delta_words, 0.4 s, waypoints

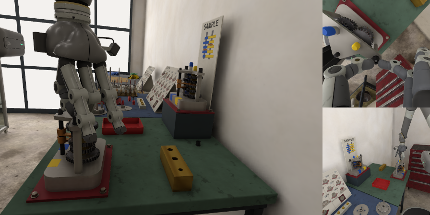R -163 126 376, 1 100 -1, 74 -1 -67, 7, tips 0 -16 158, 30 104 172, 0 14 160, -30 110 169. Base. Camera 300, 2 25 97, 100 -8 0

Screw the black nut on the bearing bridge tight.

R right 0 ccw 18 open 5t500497500i500505496m500502500r500505496
